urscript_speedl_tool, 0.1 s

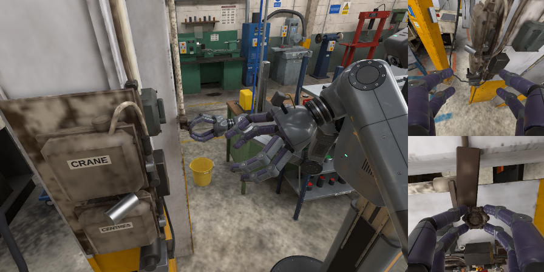R -77 515 911, -98 1 -19, 2 100 -7, 31, tips 22 -25 175, 22 25 176, -22 25 175, -22 -26 175. L 72 303 408, -82 57 4, -3 -12 99, 94, tips 22 56 176, 22 -57 176, -22 -56 176, -22 56 176. Camera 1863, -2 52 85, 100 4 0

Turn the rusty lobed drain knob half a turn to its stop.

speedl(in_tool([-0.001, -0.001, 0.005, -0.01, -0.03, -2.05]), a=5) # right
rq_move(227) # right
set_thumb([0.000, 0.000, 0.000]) # right
set_index([0.000, 0.000, 0.000]) # right
set_middle([0.000, 0.000, 0.000]) # right
set_ring([0.000, 0.000, 0.000]) # right
speedl(in_tool([0.000, 0.000, 0.000, 0.00, 0.00, 0.00]), a=5) # left
rq_move(97) # left
set_thumb([0.000, 0.000, 0.000]) # left
set_index([0.000, 0.000, 0.000]) # left
set_middle([0.000, 0.000, 0.000]) # left
set_ring([0.000, 0.000, 0.000]) # left
